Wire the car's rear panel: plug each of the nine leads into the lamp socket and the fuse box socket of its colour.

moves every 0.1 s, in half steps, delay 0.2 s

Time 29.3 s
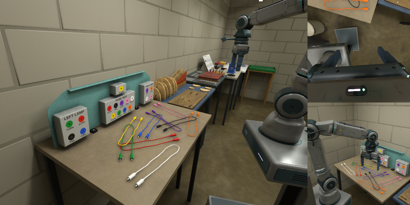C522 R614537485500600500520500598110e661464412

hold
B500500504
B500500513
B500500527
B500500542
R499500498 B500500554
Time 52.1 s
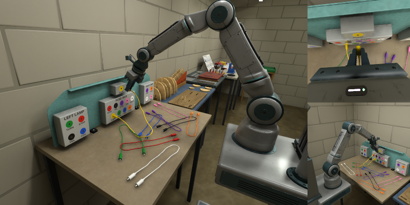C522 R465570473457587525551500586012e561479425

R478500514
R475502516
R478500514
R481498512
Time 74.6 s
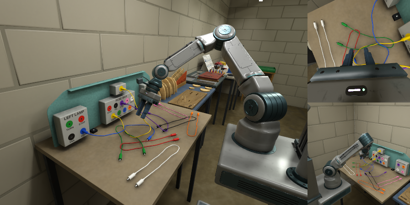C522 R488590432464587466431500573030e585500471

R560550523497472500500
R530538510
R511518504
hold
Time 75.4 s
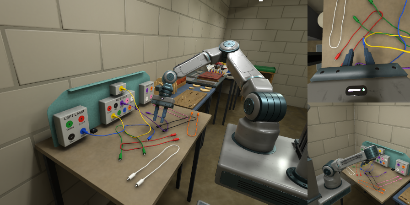C522 R508600438478587455410500544030e599514483

R469556508500504500500
R480554507500504500500
R490544503
R494538499
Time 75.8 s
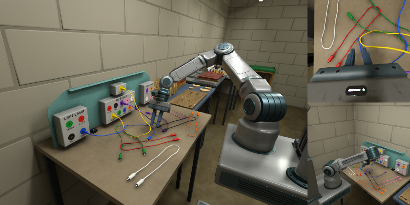C522 R503608440478587455411501546021e594518484

R492530489
R489526478
R484522469501500502500e470510497
R485522466
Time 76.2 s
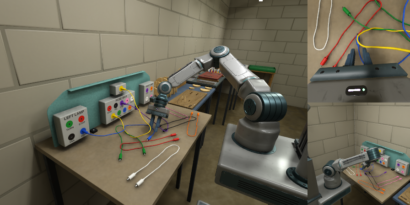C522 R502615439477587456412501547021e590522485

R486522468
R486522471
R490514480
hold
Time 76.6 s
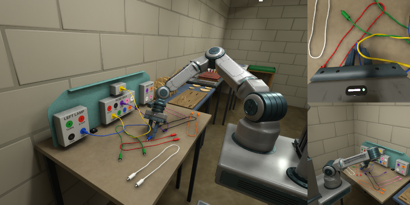C522 R499620433477587456412500547021e584523484

R498506497500500500479
hold
hold
hold
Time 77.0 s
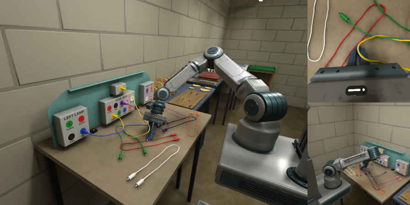C522 R498621431477587457412500547012e581523483

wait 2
R506478508
R515448524
R531422552
R540418577499504498500
R533436598496522498500
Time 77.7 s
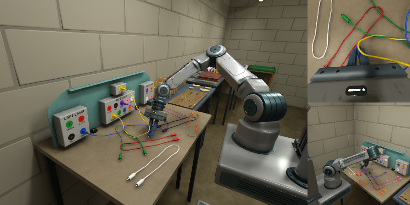C522 R500614434477587457412500547012e584521483

R523458608495544494500
R516476605494562492500e563472491
R506480595493570490500
R486482575491572492500
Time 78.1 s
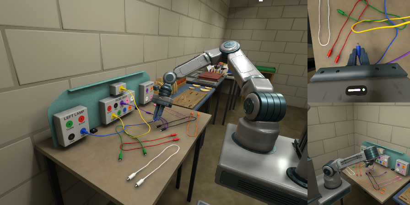C522 R506603453471587460423503563012e601515484

R463484560491572494500
R442488543492572496500
R433488538490574497500
R428490534490574497500
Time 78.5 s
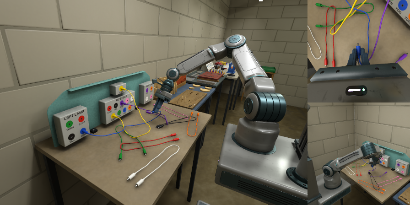C522 R503599468458586472463511592012e605507480

R425492536489574498500
R422498539490572500500
R418506541491570502500
R414526542492562503500
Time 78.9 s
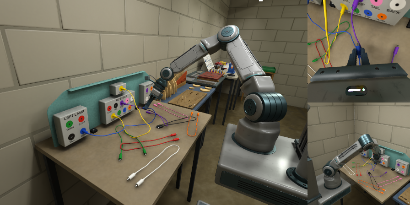C522 R488597475449585490513519597012e591498471

R415544536495550504500
R430548507497530502500
R450536477
R476520471
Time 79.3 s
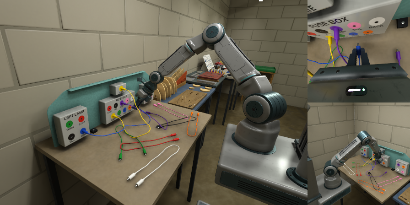C522 R471603483446584506548525584012e571497462

hold
hold
hold
hold
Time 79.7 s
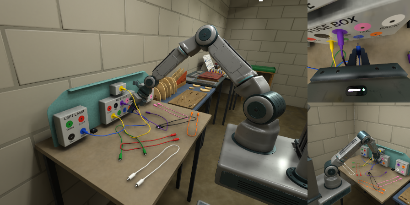C522 R466606479446584507550525583012e561499457

R494502505
R488502511
R482502513
R480500513
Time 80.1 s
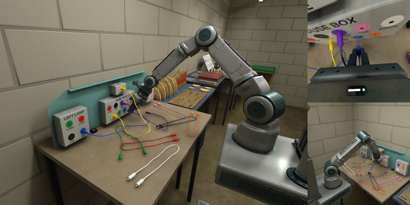C522 R466607480446584507550525583012e561499458

R480500510
R483500510
R484498509501500502500
R483498510
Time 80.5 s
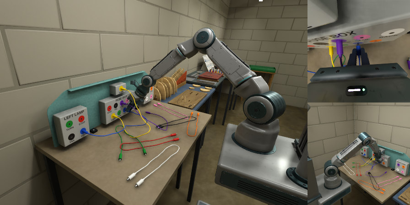C522 R462607482447584507550525583012e560502459

R484500509502500503500
hold
hold
hold
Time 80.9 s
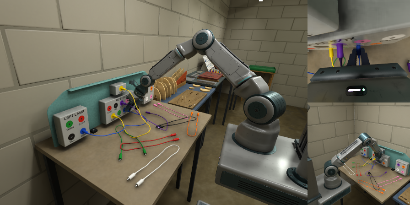C522 R461607483446584507549525583012e559504460

R490498507
R487498510
R486498508502502503500
hold
hold
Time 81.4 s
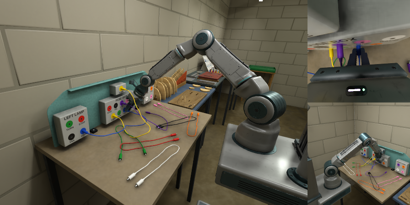C522 R461607483447584507549525583012e559504460

R495500504500500503500
R500500500
R502500499500500500500
hold
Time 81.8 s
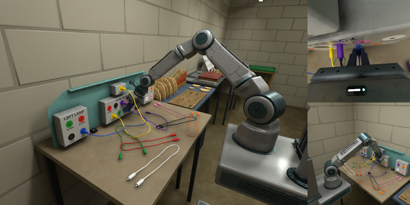C522 R461607483446584507550525583012e559504460

R502500499
hold
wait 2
R502500499500500500510
R502500499500500500505
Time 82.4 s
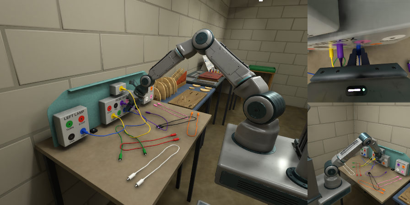C522 R461607483446584507550525583012e559503459

hold
hold
R504496499
R521480492
R544458485500498500500
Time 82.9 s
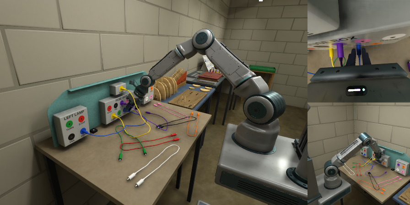C522 R461607483446584507550525583017e559503459

R567436472500488500500
R582428463502476499500
R580438450503456498500
R569452438506440498513e604494545
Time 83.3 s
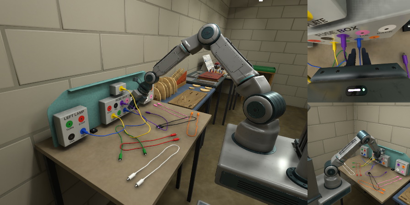C522 R468600480446584506547525585017e567496458

R552472429507430500500e584518555
R538484424507426500500e558530551
R527494420506426501500
R520500420506426501500
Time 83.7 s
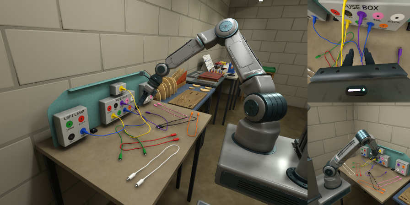C522 R483590468448585490515520597030e586492464

R520502423507428502500
R518504424507428502500
R516504425505428504500
R515506426504428505500
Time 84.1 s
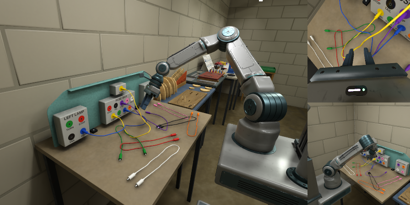C522 R487589452458586471465515593030e590500472

R515508426505428506500
R516510425505428506500
R517510422505430506500
R515514424502430506500
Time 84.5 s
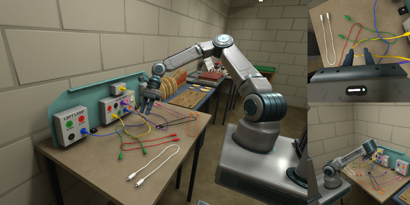C522 R490591438474586457425510565030e586509477

R514516419500430507500e441550504
R512524416500428507500
R510534413500430507500
R506546415500436507500
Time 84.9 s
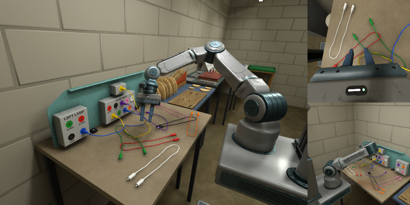C522 R493593422493587451403505522030e576517479

R499556438499456506500
R492556466500478503500
R493538488
hold
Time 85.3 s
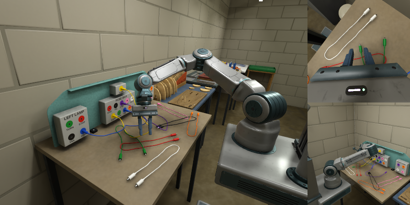C522 R494602406510587452402500479030e561526476

R500500500500500500500
hold
hold
R502528499500498500500
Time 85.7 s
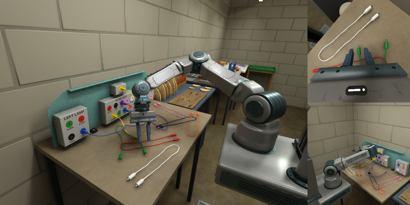C522 R493607404512587452403500476030e558529475

R503554498500496500500e489538506
R500566497e486544505
R499552498
R502538499
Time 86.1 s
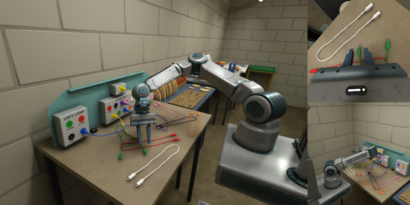C522 R493612404513587452403500475030e557533475

R502530499
hold
R500506503
R500506503500500500470
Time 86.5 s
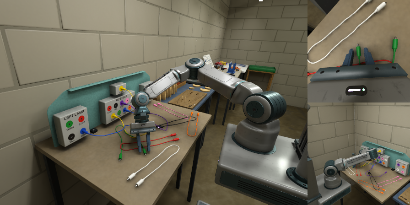C522 R493621404513587452403500474030e555538476

hold
hold
hold
hold
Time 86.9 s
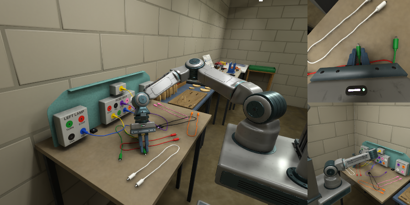C522 R493621404513587452403500474012e555538476

hold
R493476508500506500500
R486446518501516502500
R476416531501538504500
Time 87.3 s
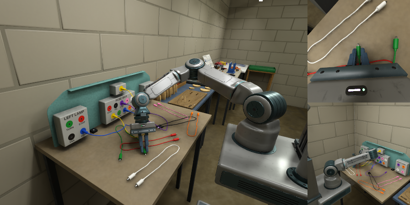C522 R493621404513587452403500474012e555538476

R470412543499556506500
R463432560499568508500
R460458573500570507500e563444510
R460480577500572507500
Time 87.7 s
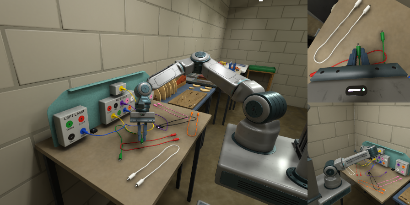C522 R489607410500587451400498497012e563527477

R462488579502570506500
R465492576505570506500
R466492575505570506500
R467490572506572505500
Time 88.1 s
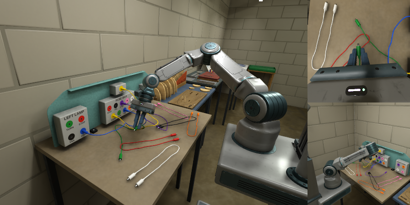C522 R482601425472586458411493544012e574516477

R468484571506572505500
R474468565508570504500
R479452556508570501500
R481440554508572501500
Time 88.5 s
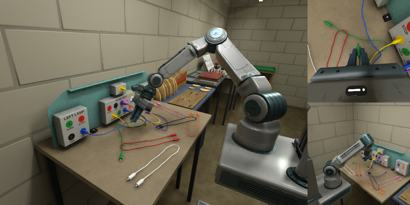C522 R475599440453586480443488581012e574499465

R476438555508572501500
R471444562508572501500e463462383
R464456565509572498500
R455498564509572498500
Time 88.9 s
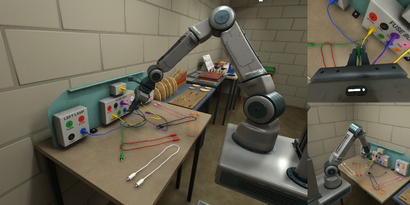C522 R471588451449585509487483598012e568482439

R451546554509568496500
R460590543508556497500
R474606532506540498500
R495598526503520498500
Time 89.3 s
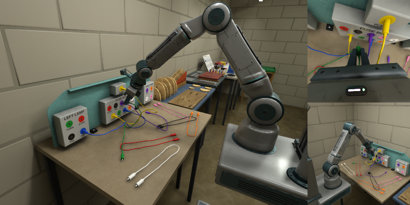C522 R463586463460585535534478591012e554484424

R504578519
R507546512
hold
hold
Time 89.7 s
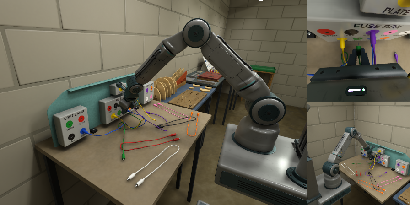C522 R460604469468584544550476583012e539496420

hold
hold
R498500501
R494500505
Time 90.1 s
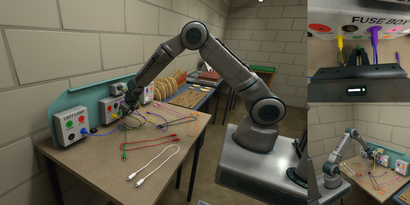C522 R460607469468584544550476583012e538497419

R484502509
R480502513501500502500
R478500511
R482498509
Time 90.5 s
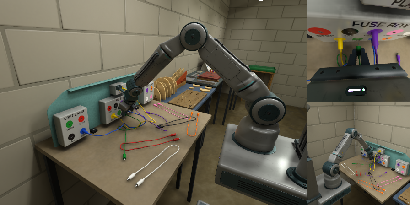C522 R458607470468584544549475583012e537498421

R483498510
R483500510501500502500
R481500512
hold
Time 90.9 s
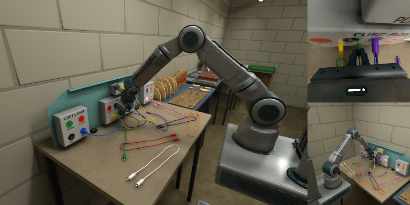C522 R455607472468584544550475583012e536500422

hold
hold
hold
R486500508502498503500
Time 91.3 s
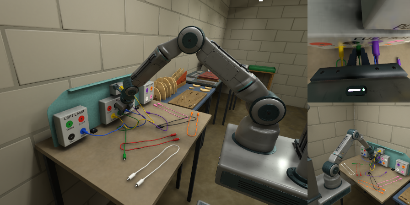C522 R454607473468584544550475583012e536501423

R483500510
hold
hold
R494500505e502498503
R500500500501500502500e504496502
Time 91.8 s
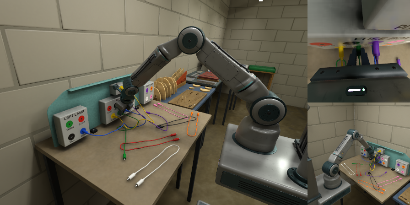C522 R454607473469584544550475583012e535502423

R502500499e503496500
Re499500498
hold
hold
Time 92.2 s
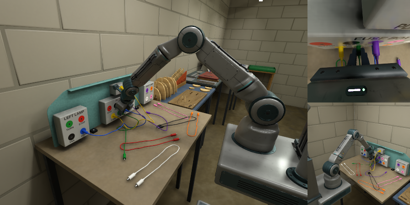C522 R454607473468584545550475583012e536501424

R503500500499500498510
R502500499499500498505
hold
R500500500
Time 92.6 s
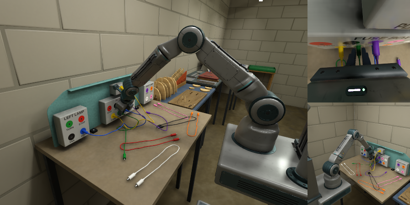C522 R454607473468584544550475583022e536501424

R510490493
R526468478
R541450454498490501500
R552448433497474502500
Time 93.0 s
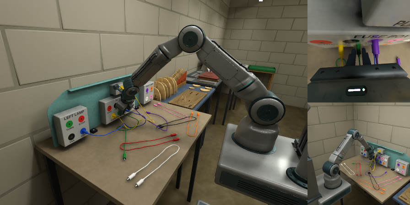C522 R455606472469584544550475583017e537500424

R550464423494454502500
R535484416494438502500
R520502420493430500513
R510508423490428500500
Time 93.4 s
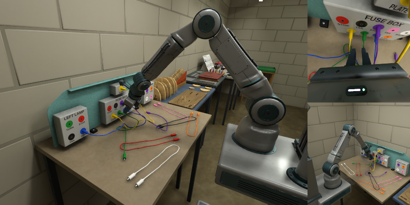C522 R465597458459584534531477592017e547487419

R507506430490430500500
R508504431490428500500e552536643
R507504430490426497500e551562654
R506502431490426497500e546588658
